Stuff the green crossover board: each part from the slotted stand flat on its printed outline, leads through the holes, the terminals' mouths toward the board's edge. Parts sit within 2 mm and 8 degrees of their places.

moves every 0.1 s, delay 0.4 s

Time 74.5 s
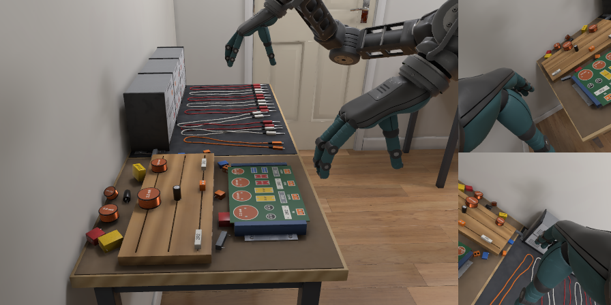C527 R512561506499600500400499495096t515488623i521606624m504606625r487607622e591563561 L547568376499600500600501504096t515512623i521394624m504394625r487393622e616564309

hold
R504500500
R511500500
R523500501
R535500502
R542500501
R544500501
R538500501
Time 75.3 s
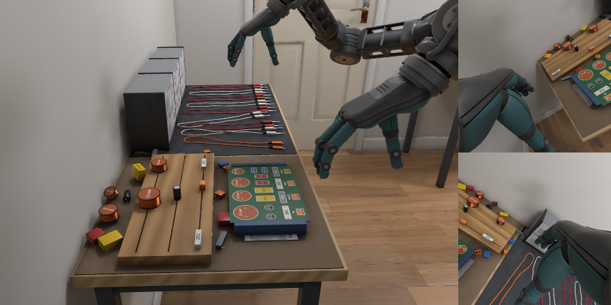C527 R516560506499600500400499495096t515488623i521606624m504606625r487607622e594563563 L547568375499600500600501504096t515512623i521394624m504394625r487393622e616564309

R528500501
R516499501
R506499500
hold
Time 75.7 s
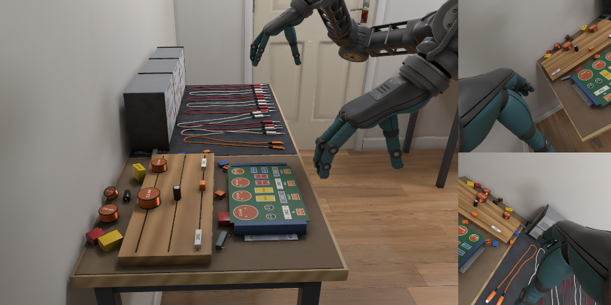C527 R533561507499600500400499495096t515488623i521606624m504606625r487607622e604562570 L547568376499600500600501504096t515512623i521394624m504394625r487393622e616564309

hold
hold
hold
R500497500e500496500 L500497500e500497500
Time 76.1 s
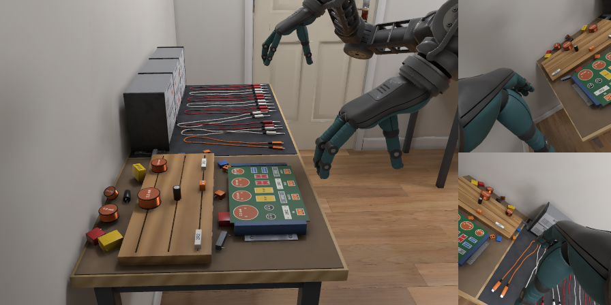C527 R537560507499600500400499495096t515488623i521606624m504606625r487607622e607561572 L547568376499600500600501504096t515512623i521394624m504394625r487393622e616564309

R500492500e501491501 L500492500e500492500
R500486500e501485501 L500486500e500486500
R499482500e500481500 L500481500e500481500
R500477500e499479499 L500477500e499478500
R500472500e497477498 L500472500e497477501
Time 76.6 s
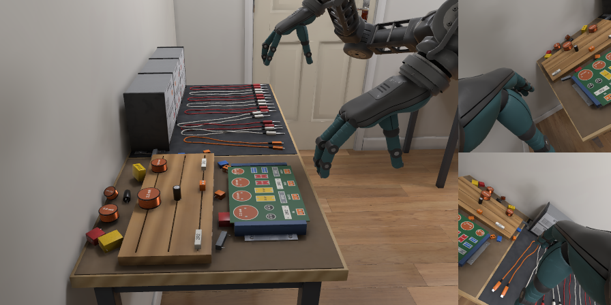C527 R537559507499600500400499495096t515488623i521606624m504606625r487607622e606559572 L547567375499600500600501504096t515512623i521394624m504394625r487393622e615563309

R500472500e497477499 L500473500e497477501
R499477500e499478500 L499477500e499478500
R500480501e500480500 L500480500e500479500
R500481500e501480500 L500480500e501480500
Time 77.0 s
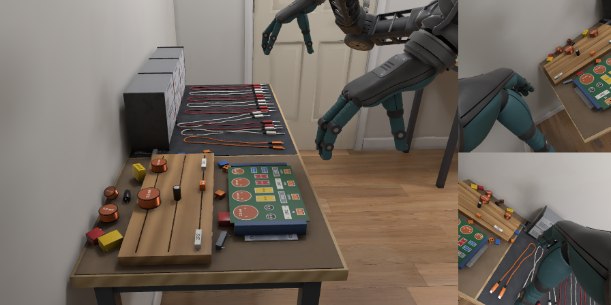C527 R537550507499600500400499495096t515488623i521606624m504606625r487607622e606551572 L547558375499600500600501504096t515512623i521394624m504394625r487393622e615555309

R500479500e501478500 L500479500e501478500
R500478500e501477500 L500478500e501477500
R500476500e501476501 L500477500e500476500
R500476500e500476500 L500476500e500476500
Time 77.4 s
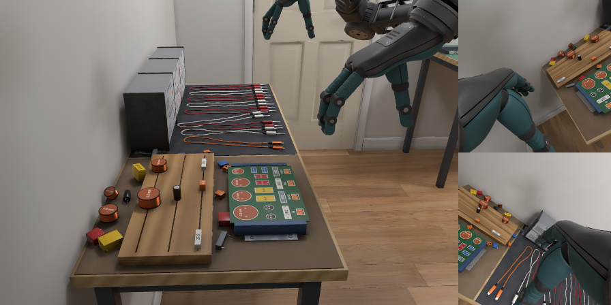C527 R537541507499600500400499495096t515488623i521606624m504606625r487607622e605543572 L547548375499600500600501504096t515512623i521394624m504394625r487393622e615546309

R500476500e500476500 L500476500e500476500
R500477500e501476500 L500476500e500476500
R500476500e500476500 L500476500e500476500
R500477500e500476500 L500477500e500476500
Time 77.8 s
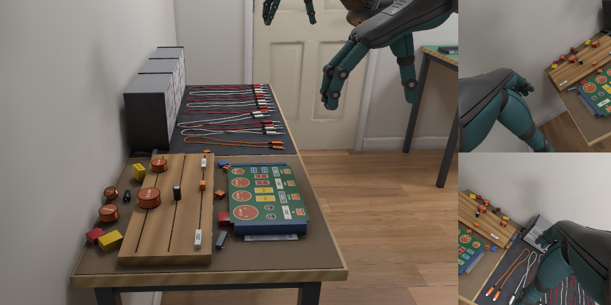C527 R537531507499600500400499495096t515488623i521606624m504606625r487607622e606533572 L547539376499600500600501504096t515512623i521394624m504394625r487393622e615536309

R500476500e500477500 L500476500e499477500
R500478500e501478500 L500478500e500478500
R500477500e501477500 L500477500e500477500
R500477500e501476500 L500477500e500476500
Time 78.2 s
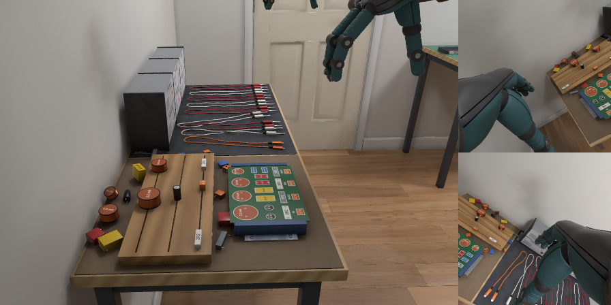C527 R537522507499600500400499495096t515488623i521606624m504606625r487607622e606523572 L547529375499600500600501504096t515512623i521394624m504394625r487393622e615527309

R500477500e501476501 L500477500e500476499
R500480500e501478501 L500480500e501478499
R500484500e503481501 L500484500e503480499
R500490500e503486501 L500489500e503486499
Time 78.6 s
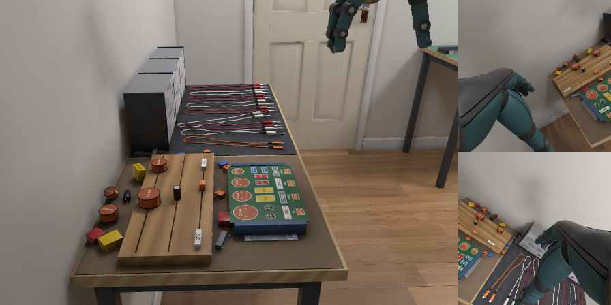C527 R537512507499600500400499495096t515488623i521606624m504606625r487607622e606514572 L547520375499600500600501504096t515512623i521394624m504394625r487393622e615517309

R500495500
hold
hold
hold
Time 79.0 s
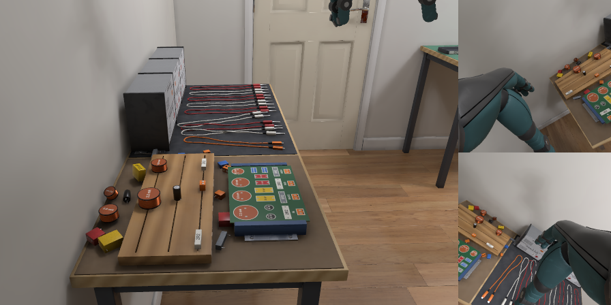C527 R537506507499600500400499495096t515488623i521606624m504606625r487607622e607506572 L547513375499600500600501504096t515512623i521394624m504394625r488393622e616509309

hold
hold
B503500500
B513500500
B528500500
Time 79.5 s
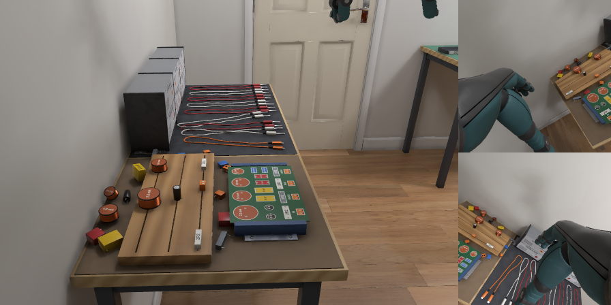C527 R537506507499600500400499495096t515488623i521606624m504606625r487607622e607506572 L547513375499600500600501504096t515512623i521394624m504394625r487393622e616509309

B542500500
B554499500
B562499500
B566500500
B566500501
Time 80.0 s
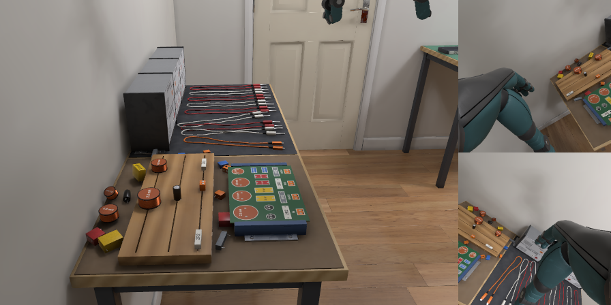C527 R531506507499600500400499495096t515488623i521606624m504606625r487607622e597506572 L541513375499600500600501504096t515512623i521394624m504394625r487393622e606509308

B562499501
B554499500
B542500500
B529500500
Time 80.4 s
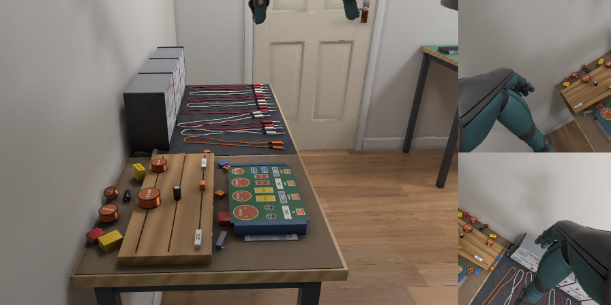C527 R505505506499600500400499495096t515488623i521606624m504606625r487607622e571506571 L515513374499600500600501504096t515512623i521394624m504394625r487393622e581509308

B514500501
B503500506
R502501500 B498500520
B499500537
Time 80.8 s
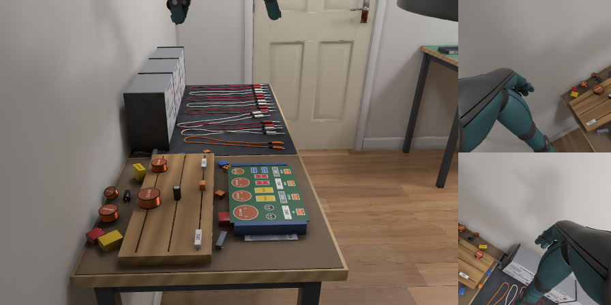C527 R484505505499600500400499495096t515488623i521606624m504606625r487607622e553506570 L494513373499600500600501504096t515512623i521394624m504394625r487393622e562509307

B500500553
B501500564
B500500572
B500500575
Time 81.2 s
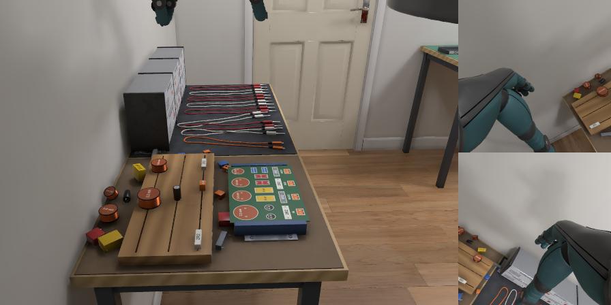C527 R481506501499600500400499492096t515488623i521606624m504606625r487607622e546506567 L496513370499600500600501508096t515512623i521394624m504394625r488393622e568509305

B500500573
B501500565
B501499554
B500499539
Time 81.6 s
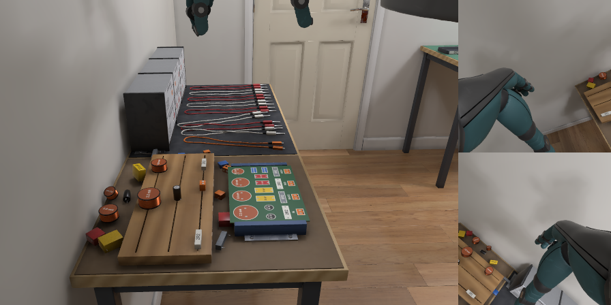C527 R471506478499600500404499474096t515488623i521606624m504606625r487607622e522506554 L510513351499600500597501526096t515512623i521394624m504394625r487393622e595509301

B500500522
hold
hold
hold
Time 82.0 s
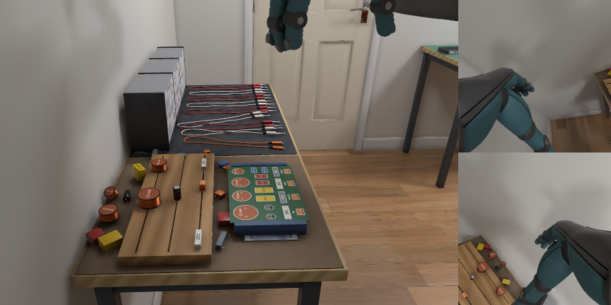C527 R467506454499600500410499457096t515488623i521606624m504606625r487607622e505506540 L526513337499600500591501542096t515512623i521394624m504394625r487393622e616509301

hold
hold
hold
hold
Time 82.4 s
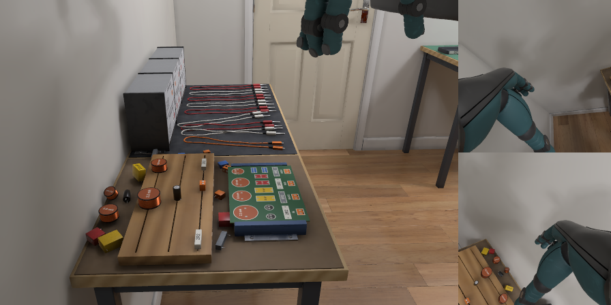C527 R466506451499600500411499455096t515488623i521606624m504606625r487607622e504506539 L529513335499600500590501544096t515512623i521394624m504394625r487393622e618509301

Rm500499500
Ri498500500m500485500r500492501
Ri496500500m500453485r500462496
Ri495500500m501445465r502437471
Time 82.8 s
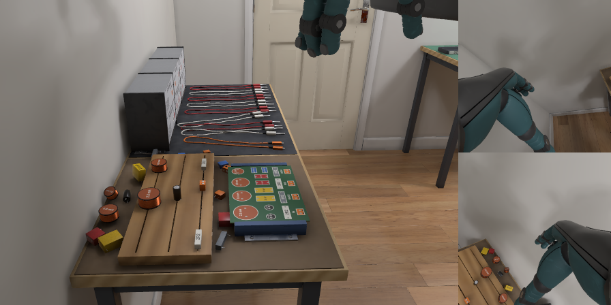C527 R466506451499600499411499455096t515488623i521606624m504606625r487607622e504506539 L529513335499600500590501544096t515512623i521394624m504394625r487393622e618509301

Rm502458453r502447450
Ri498500500m502483464r503473454
Rm501495483r501495473
Rm501499495r500500491
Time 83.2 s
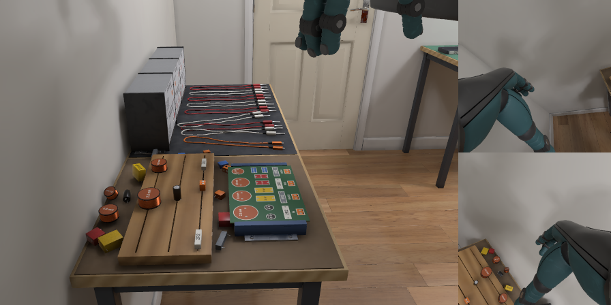C527 R466506451499600500411499455080t515488623i517606624m504561610r487566616e504506539 L529513335499600500590501544096t515512623i521394624m504394625r487393622e618509301

Rr500501495
R499498500500502500500t500511501i500489501m500500499
R497495501499505500500r500500499
R493497503499509500500t500514501i500487501
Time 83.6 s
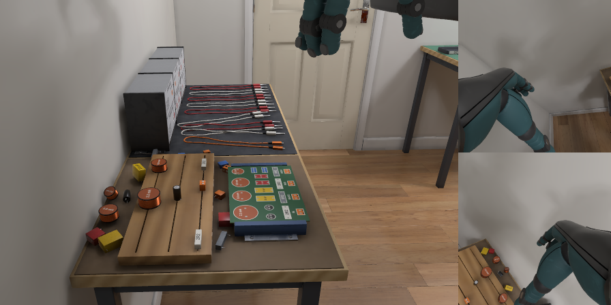C527 R466506451499600500411499455072t515488623i516605624m506544575r490540568e504506539 L529513335499600500590501544096t515512623i521394624m504394625r488393622e618509302

R490505505499514501500t500512500i500487500
R488512506498518501500t500513500i500487500
R488516506498519501500t500505500i500496500
R487516506498520501500t501519499i501483499m500500498r500500498
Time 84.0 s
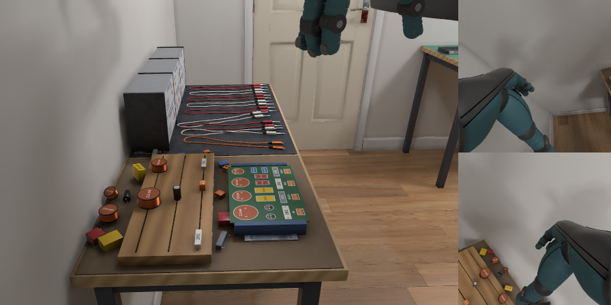C527 R465504452499600499408499461054t515499624i516593625m506544574r490540566e503505538 L529513335499600500590501544096t515512623i521394624m504394625r487393622e618509302

R486516506498520501500t500504500i500495500m500499500r500500499
R486516506498520501500t501518498i501481497m500500498r500500498
R487516506498520501500t499495500i499507500m500500501r500500501
R487516506498520501500
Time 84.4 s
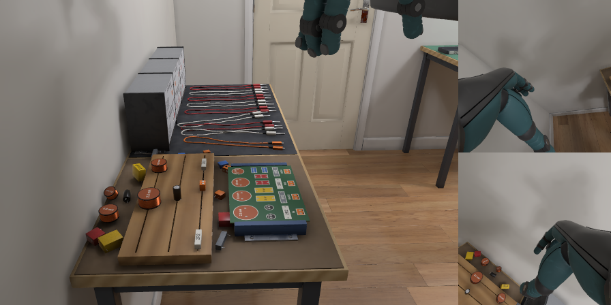C527 R460510454498600496401497486035t515512625i516580625m506544574r490540566e503507537 L529513335499600500590501544096t515512623i521394624m504394625r487393622e618509301

R487516506498520501500
R487516506498520501500e497503494
R487516506498520501500t500498500e496497496
R486516507498520501500e496498495
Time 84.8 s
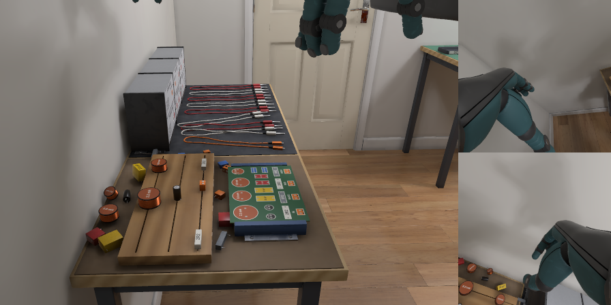C527 R454516456495600494401496514028t515518624i515577625m506543574r490540566e502510535 L529513335499600499590501544096t515512623i521394624m504394625r487393622e618509302

R486516507498520500500
R487516506498520501500e496505490
R487516506498520501500e495497494
R487516506498520501500e493487497
